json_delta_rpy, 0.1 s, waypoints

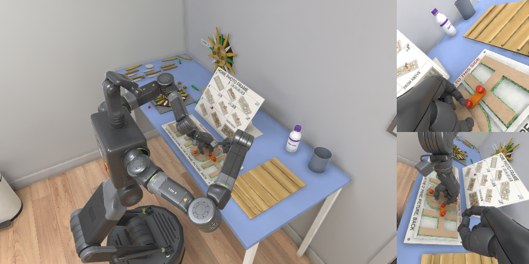R 402 -292 204, 0 0 -100, 42 91 0, 0, tips 33 78 94, 29 109 121, 5 40 64, -10 38 59, -22 38 55. L 407 -100 62, 1 0 -100, -97 25 -1, 14, tips 15 -26 124, 15 -67 125, 6 -44 74, -10 -40 66, -21 -39 60. Base. Camera -135 -930 1068, 38 65 -66, 86 -51 0

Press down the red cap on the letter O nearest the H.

{"right": {"position": {"x": 0.8, "y": 0.7, "z": 0.4}, "rotation": {"roll": -0.1, "pitch": -0.1, "yaw": 0.0}, "thumb": {"thumb_x": 0.6, "thumb_y": -0.6, "thumb_z": -0.2}, "index": {"index_x": 0.2, "index_y": -0.5, "index_z": 0.3}, "middle": {"middle_x": 0.0, "middle_y": 0.0, "middle_z": -0.1}, "ring": {"ring_x": 0.0, "ring_y": -0.2, "ring_z": 0.2}, "little": {"little_x": 0.2, "little_y": 0.0, "little_z": 0.0}}, "left": {"position": {"x": 0.0, "y": 0.6, "z": 13.0}, "rotation": {"roll": 0.0, "pitch": 0.7, "yaw": 0.2}, "grip": 0.16, "thumb": {"thumb_x": 0.1, "thumb_y": 0.6, "thumb_z": 0.0}, "index": {"index_x": -0.2, "index_y": -3.1, "index_z": 0.4}, "middle": {"middle_x": -0.1, "middle_y": 0.1, "middle_z": 0.0}, "ring": {"ring_x": 0.0, "ring_y": 0.0, "ring_z": -0.1}, "little": {"little_x": 0.2, "little_y": 0.1, "little_z": 0.1}}, "base": {"forward": 0.0, "left": -0.3, "turn_left": 0.0}}
